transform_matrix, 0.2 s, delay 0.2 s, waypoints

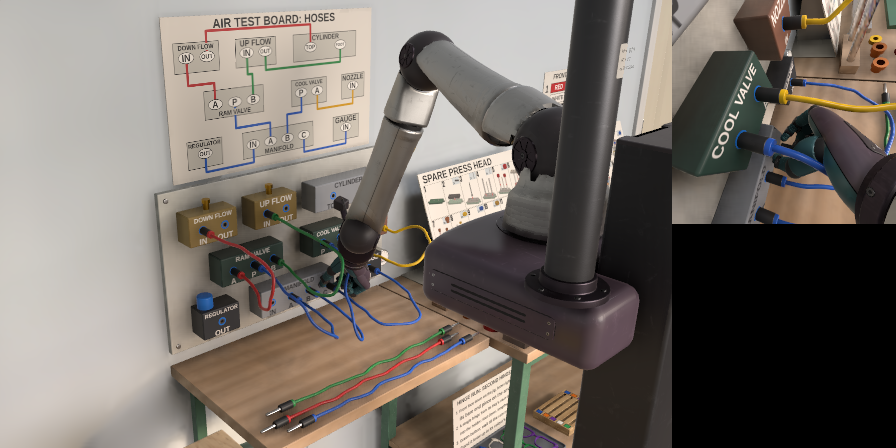R 640 -101 950, 67 28 -69, 0 -93 -37, 10, tips 15 29 124, 15 68 125, 7 42 72, -10 41 63, -21 39 58. Base. Camera -405 790 1604, 71 -61 -35, -66 -75 0
matrix: 0.740 0.000 0.672 0.640 -0.250 -0.928 0.276 -0.101 0.624 -0.373 -0.687 0.950; gripper: 0.010; thumb: 0.015 0.029 0.124; index: 0.015 0.068 0.125; middle: 0.007 0.042 0.072; ring: -0.010 0.041 0.063; little: -0.021 0.039 0.058
base: 0.000 0.000 0.000

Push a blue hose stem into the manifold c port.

matrix: 0.789 0.001 0.615 0.627 -0.229 -0.928 0.295 -0.102 0.570 -0.374 -0.731 0.949; index: 0.015 0.064 0.125; middle: 0.006 0.043 0.073; ring: -0.010 0.041 0.066; little: -0.021 0.039 0.060
base: 0.000 0.000 0.001
